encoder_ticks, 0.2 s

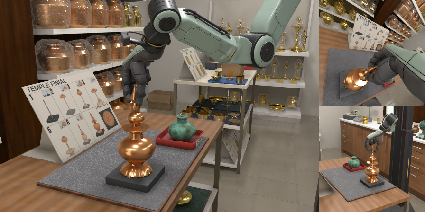R joints -51 29 84 -40 -110 77, 539 363 271, 0 0 -100, 75 -66 1, 22, tips 21 34 149, 31 76 150, 8 75 150, -14 51 67. Torso joints 824. Camera 204 1152 476, 30 -92 -26, -95 -32 1
1471,2375,3009,1593,800,2925,22,21,34,149,31,76,150,8,75,150,-14,51,67,824

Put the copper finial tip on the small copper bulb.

1473,2358,3025,1600,828,2890,24,20,33,149,31,77,150,8,77,150,-14,51,67,824
